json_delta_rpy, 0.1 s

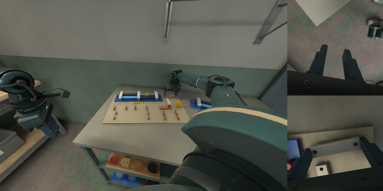R 469 -667 829, 20 -13 -97, -55 -84 0, 89. L 486 57 970, 0 1 -100, -99 16 0, 30. Base. Head -40 34. Camera 97 -57 1286, 63 -53 -56, -65 -76 0

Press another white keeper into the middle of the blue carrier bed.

{"right": {"position": {"x": -0.8, "y": 1.8, "z": 11.2}, "rotation": {"roll": 0.0, "pitch": 0.0, "yaw": 1.5}, "grip": 0.72}}
